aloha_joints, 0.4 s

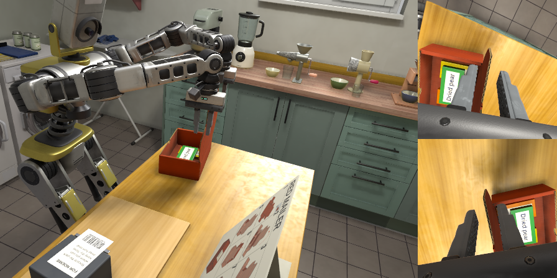R joints 110 11 -97 53 -76 102 -53, 552 -99 218, 0 -7 -100, -100 -9 0, 26. L joints 121 27 -113 70 -65 95 -47, 525 197 220, -1 7 -100, 100 9 0, 27. Torso joints 379. Base. Camera 773 -940 648, -20 86 -47, 96 28 10
[2.115, 0.480, -1.980, 1.225, -1.130, 1.660, -0.828, 0.24, 1.922, 0.193, -1.689, 0.925, -1.323, 1.783, -0.933, 0.24, 0.379, 0.000, 0.000, 0.000]

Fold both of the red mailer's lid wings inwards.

[2.080, 0.477, -1.985, 1.213, -1.132, 1.650, -0.837, 0.16, 1.891, 0.180, -1.699, 0.902, -1.327, 1.780, -0.947, 0.17, 0.379, 0.000, 0.000, 0.000]
